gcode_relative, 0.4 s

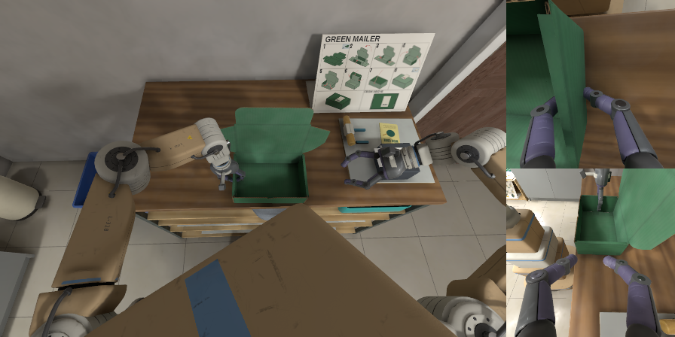R 392 -276 178, 3 79 -62, 100 -4 0, 40, tips 0 -29 146, 0 28 146. L 442 93 24, 0 -11 -99, 0 99 -11, 3, tips 0 -5 143, 0 -24 145. Base. Camera 119 24 810, 42 -2 -91, -3 -100 0

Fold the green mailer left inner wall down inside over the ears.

T1 G91 G1 X-0.6 Y-0.5 Z0.1
T2 G91 G1 X-0.5 Y-0.5 Z0.3 A-0.2 B0.0 C0.0 S0.0
M100 (base) -3.1 -60.6 4.9
